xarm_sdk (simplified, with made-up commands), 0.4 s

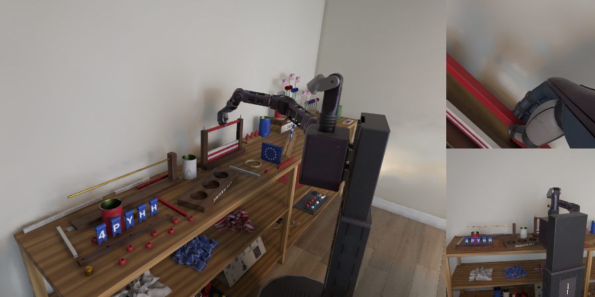R 636 -330 220, -6 8 -99, 98 -17 -8, 7, tips 12 30 104, 18 50 105, 3 49 105, -10 49 102, -23 46 92. Base. Camera -9 1122 701, 37 -85 -37, -91 -41 3
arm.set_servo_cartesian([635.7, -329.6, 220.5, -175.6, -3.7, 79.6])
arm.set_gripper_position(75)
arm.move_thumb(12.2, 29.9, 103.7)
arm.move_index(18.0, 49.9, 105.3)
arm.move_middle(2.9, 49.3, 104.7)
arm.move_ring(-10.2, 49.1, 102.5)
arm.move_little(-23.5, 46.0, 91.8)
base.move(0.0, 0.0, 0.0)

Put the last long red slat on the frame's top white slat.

arm.set_servo_cartesian([636.6, -329.7, 200.0, -175.6, -3.7, 79.7])
arm.set_gripper_position(0)
arm.move_thumb(13.2, 46.9, 97.7)
arm.move_index(17.3, 40.0, 101.5)
arm.move_middle(3.3, 44.6, 102.7)
arm.move_ring(-10.1, 48.8, 102.4)
base.move(0.1, 0.2, 0.0)
